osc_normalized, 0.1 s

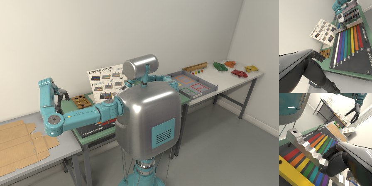R 418 -50 83, 2 0 -100, -2 100 0, 16, tips 15 30 124, 23 61 125, 7 61 126. L 400 418 228, 0 0 -100, -71 71 0, 96, tips 15 12 123, 21 -106 124, 4 -106 125. Base. Camera -765 658 970, 69 -51 -50, -57 -82 5

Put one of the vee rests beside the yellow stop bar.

[0.000, 0.001, -0.003, 0.001, 0.000, -0.007, 0.97, 0.000, 0.000, 0.000, 0.000, 0.000, 0.000, 0.000, 0.000, 0.000, 0.000, 0.000, 0.000, 0.000, 0.000, 0.000, -1.00, 0.000, 0.000, 0.000, 0.000, 0.000, 0.000, 0.000, 0.000, 0.000, 0.000, 0.000, 0.000]
